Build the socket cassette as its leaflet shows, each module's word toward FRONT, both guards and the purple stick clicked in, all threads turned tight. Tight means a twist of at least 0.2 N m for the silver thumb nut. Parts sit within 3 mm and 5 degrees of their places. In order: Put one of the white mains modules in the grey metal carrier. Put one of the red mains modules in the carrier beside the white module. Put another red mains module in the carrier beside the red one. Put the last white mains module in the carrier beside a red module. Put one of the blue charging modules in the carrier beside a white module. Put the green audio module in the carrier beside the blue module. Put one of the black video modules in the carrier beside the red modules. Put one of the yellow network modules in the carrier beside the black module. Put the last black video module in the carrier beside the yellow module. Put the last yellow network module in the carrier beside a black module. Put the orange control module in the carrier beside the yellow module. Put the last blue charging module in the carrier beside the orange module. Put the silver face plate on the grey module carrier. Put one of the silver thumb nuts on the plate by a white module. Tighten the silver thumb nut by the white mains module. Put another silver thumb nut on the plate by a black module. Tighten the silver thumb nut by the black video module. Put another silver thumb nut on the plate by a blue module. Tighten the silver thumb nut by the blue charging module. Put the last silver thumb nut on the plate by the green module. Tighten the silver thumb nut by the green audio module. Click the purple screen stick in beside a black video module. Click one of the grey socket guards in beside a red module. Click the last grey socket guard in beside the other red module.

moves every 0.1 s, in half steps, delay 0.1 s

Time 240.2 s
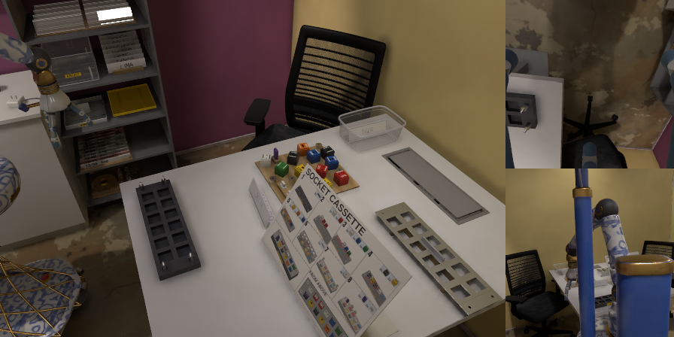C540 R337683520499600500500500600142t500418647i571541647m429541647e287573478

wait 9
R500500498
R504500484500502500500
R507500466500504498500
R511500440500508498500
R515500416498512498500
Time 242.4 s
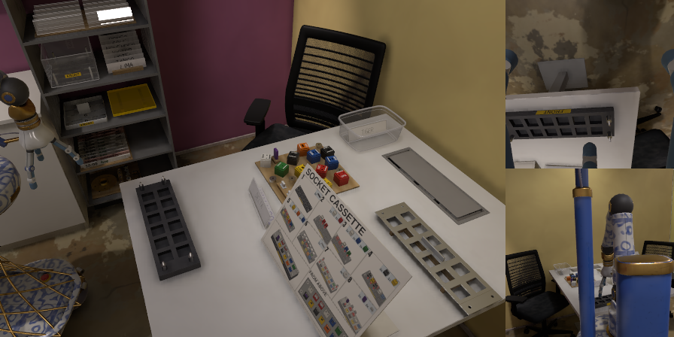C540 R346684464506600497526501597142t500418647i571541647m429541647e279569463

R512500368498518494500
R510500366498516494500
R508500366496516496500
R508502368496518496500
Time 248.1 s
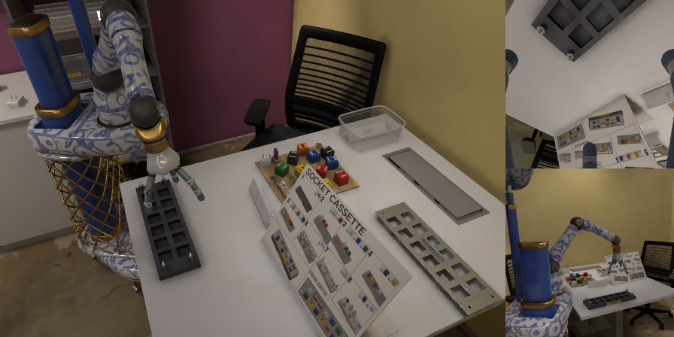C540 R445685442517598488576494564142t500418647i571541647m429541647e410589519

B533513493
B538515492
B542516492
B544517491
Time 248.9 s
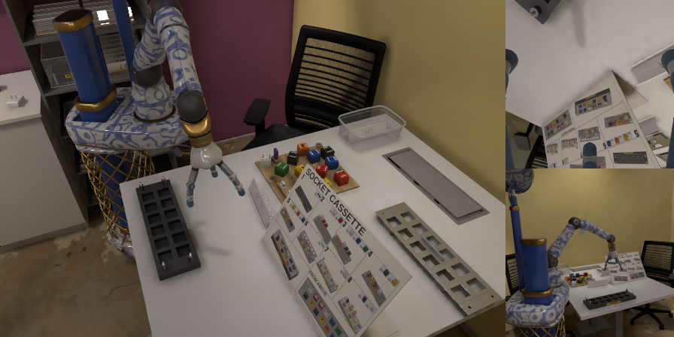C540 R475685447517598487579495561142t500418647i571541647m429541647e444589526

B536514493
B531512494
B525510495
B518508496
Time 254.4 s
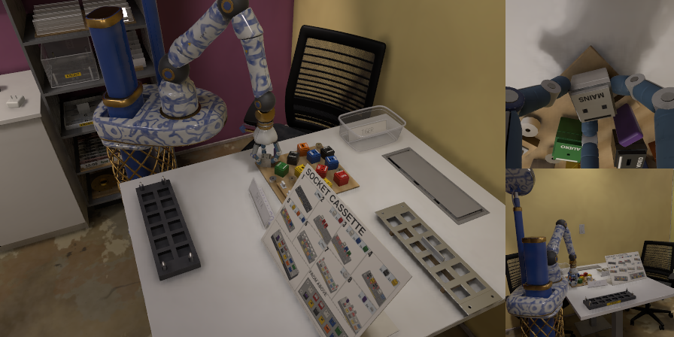C540 R508731540501600500578499562042t500470647i526515647m475514647e483592558

R498474500
R500458500
R495444497500498500500e468466533
R488430492498496500500e453458533
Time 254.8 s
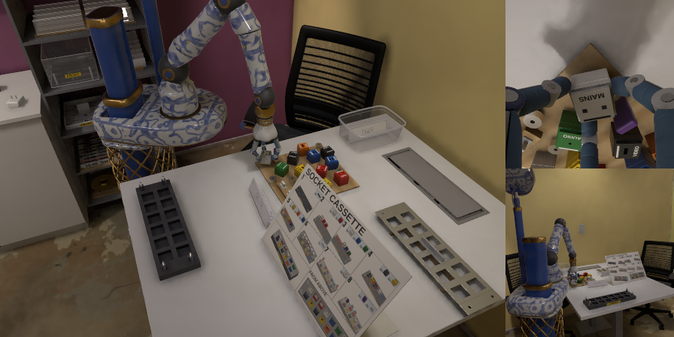C540 R508724539501600500578499562042t500471646i525516647m476514646e478587562

R474428482498492502500e442456517
R455436466500488502500i485489493e435460500
R432454452500484502500
R411474439500484502500
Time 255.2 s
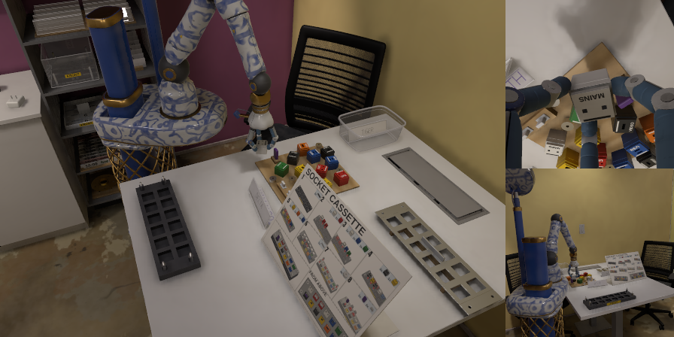C540 R501710534501600500574499568042t500471646i525516647m476514646e464578562

R400490433500484502500
R394498433498482502500
R388500434498482502500i486488494
R386500436498484502500
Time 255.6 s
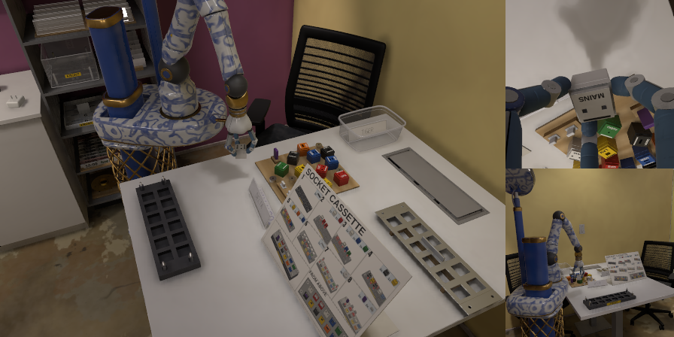C540 R479708521501600500564499577042t500471646i525515646m476514646e453575554

R383500439498484502500
R381500443500482502500
R378500448500482502500
R377502450498482502500
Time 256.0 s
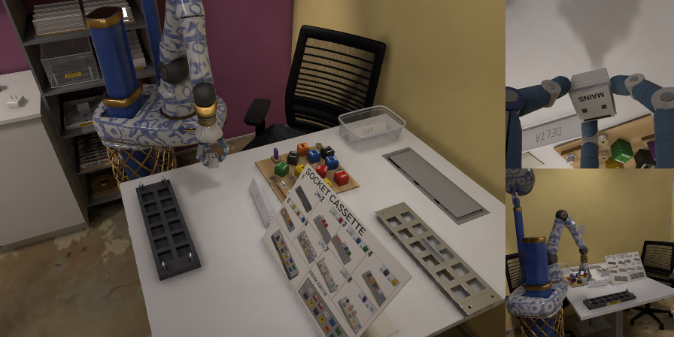C540 R454708509501600501554499584042t500470646i526515647m476514646e443574547

R377502454499482504500
R378502458499484504500e448506463
R390510466498486502500e440508463
R405520473498488502500e441514458
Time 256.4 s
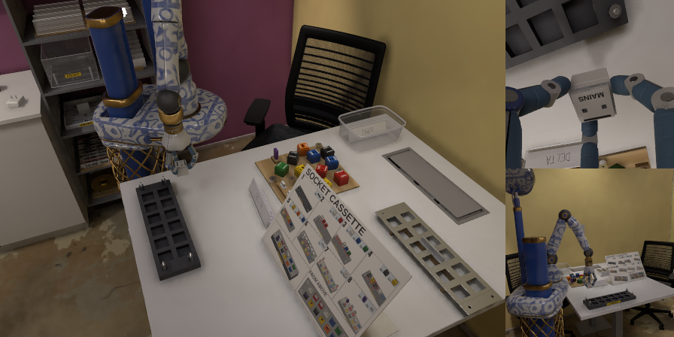C540 R429708500500600501544499590042t500470646i526515647m476514646e431575539

R433530482498490502500e452518460
R461536489e464522460
R481536495e477520466
R494528499e487516474
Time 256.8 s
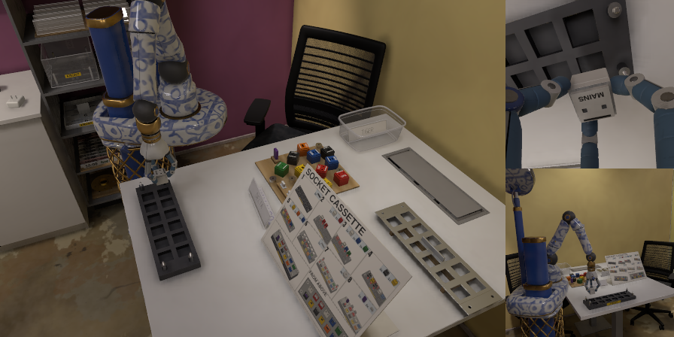C540 R416715496500600500538500592042t500470646i526515647m476514646e423580531

R500516500e493510485
hold
hold
hold
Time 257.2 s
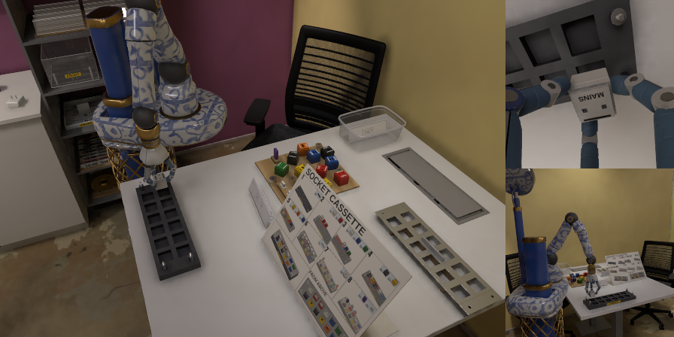C540 R416718496499600500538500592042t500470646i526515647m476514646e422581529

R502506502500498500500
R502514502500498502500t500513496i485488493m513493495
R502524502500498502500e496514478
R504528501500498502500e493518475
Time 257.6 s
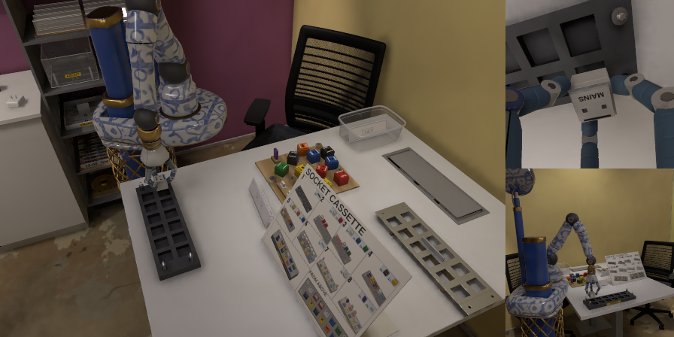C540 R417721497498600500537500593042t500470646i526514647m476514646e422582526

R504524501500498502500e496516478
R504518501
hold
R500502500
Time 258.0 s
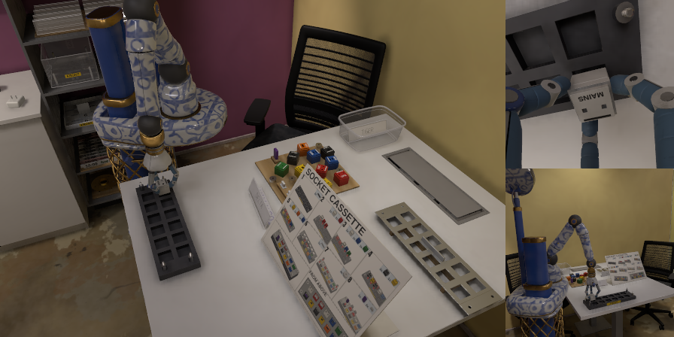C540 R417725497498600501536500593042t500470646i526514647m476514646e422585522

hold
hold
R500502500
R500506500500502500500
R500508500498502500500m512492495
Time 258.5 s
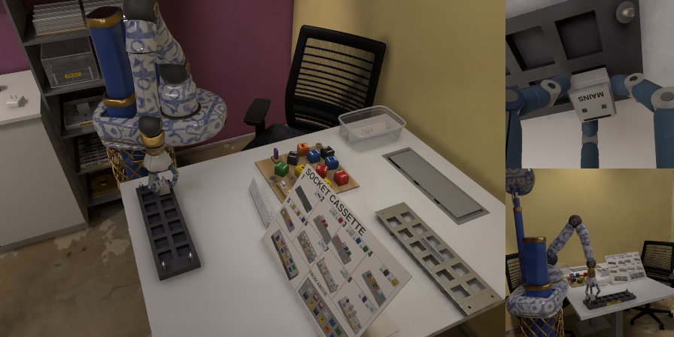C540 R417726497498600501537500593042t500470646i526514647m476514646e422586522

R500510500
R500510502e490508492
R500510500
R500510500
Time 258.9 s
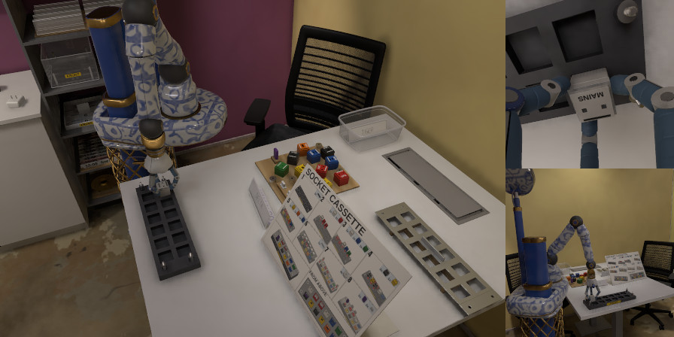C540 R417728497497600500537501593042t500470647i526514647m476513646e421587520

R500510500
R500510500
R500510500
hold
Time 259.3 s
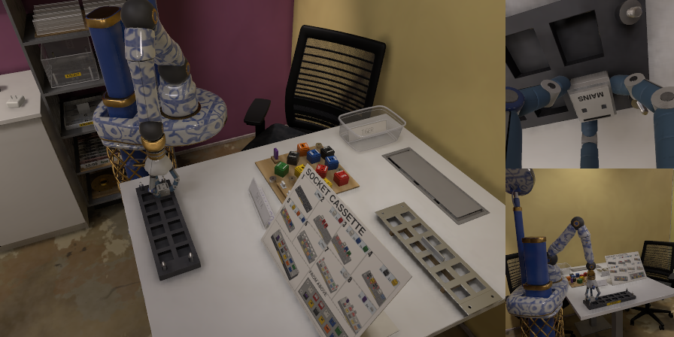C540 R417731497497600500537501593042t500470647i526514647m476513646e421589518

R500502500
hold
Rm511492496
hold
R500500500
hold
hold
hold
R500500500
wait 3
Rt500510497i489492496m508495498
Rt500503499i497498499m502499499
Rt500499500i501500500m499500500
Rt500499500i501500500m499501500
Rt500498500i502501500m498501500
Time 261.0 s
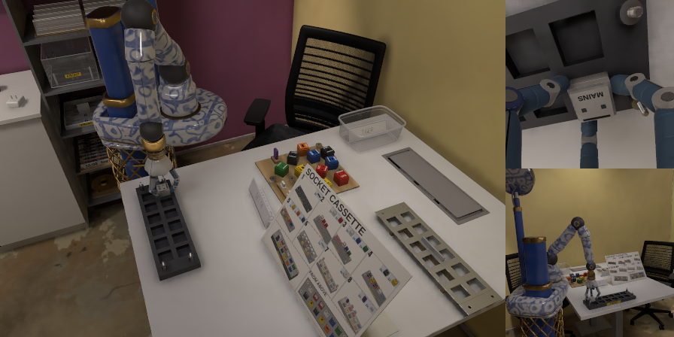C540 R417731497497600500537501593046t500468647i528515647m474514646e421589518

Rt500498500i502501500m498501500
Rt500496500i503502500m497502500
Rt500497500m496502500
Rt500499500m497502500
hold
R500498500m499501500
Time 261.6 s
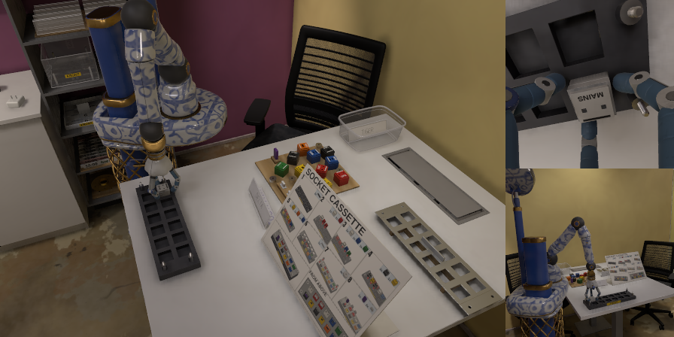C540 R417731497497600500537501593054t500464647i531517647m470517646e421589518

R500492500
R502482502500502500500
R511464502500508500500
R523452504500516500500
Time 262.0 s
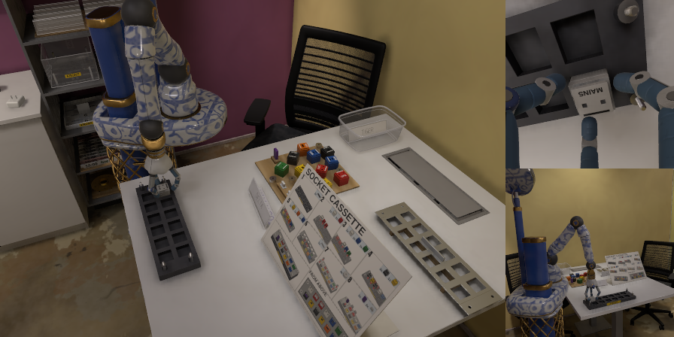C540 R418726497497600500539501592054t500465647i531517647m470517646e421586522

R547448509500526500500
R574450513500540498500
R603464517500552498500
R620480522500558498500
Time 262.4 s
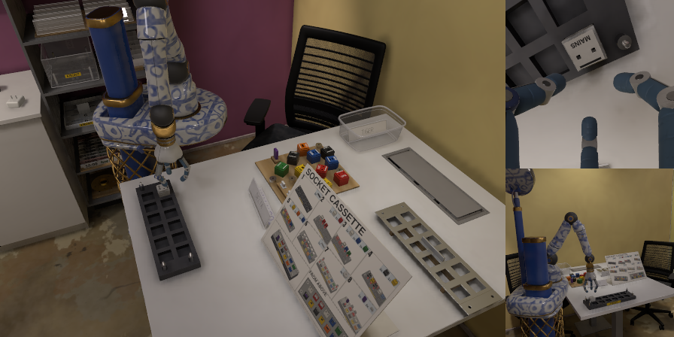C540 R433717500498600499563502577054t500465647i531517647m470517646e432579532

R631490524500562498500
R635494525500564498500
R637494525499564496500
R637496525499564496500
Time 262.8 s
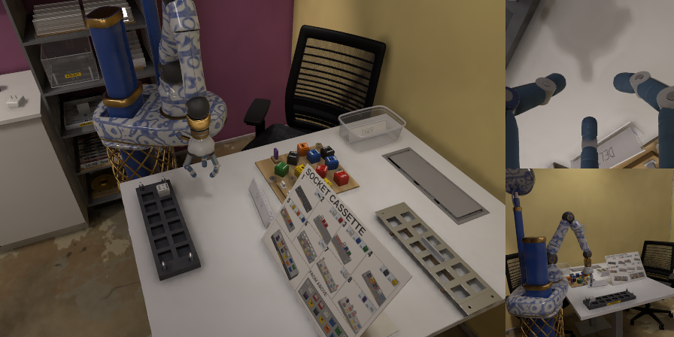C540 R461715505498600499591503540054t500465647i531517647m470517646e450579539

R635496527501564496500
R635496527502562498500
R635496527500562498500
R635498525500564498500
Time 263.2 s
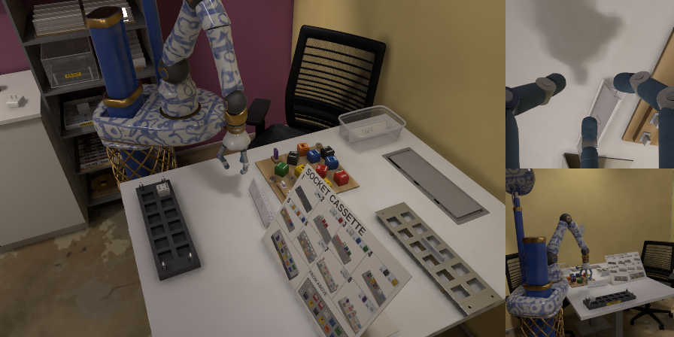C540 R490714510498600500600502495054t500465647i531517647m470517646e466583547

R637498525499566496500e576534545
R635498525499564496500
R635496527499564496500
R635496525500564498500
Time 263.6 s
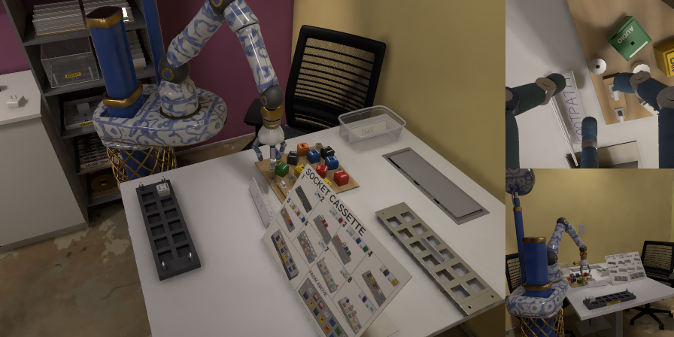C540 R519713516499600500586501449054t500465647i531517647m470517646e482591557

R633498526500562498500
R633500526499562496500
R623504524499558496500
R607510518499552496500
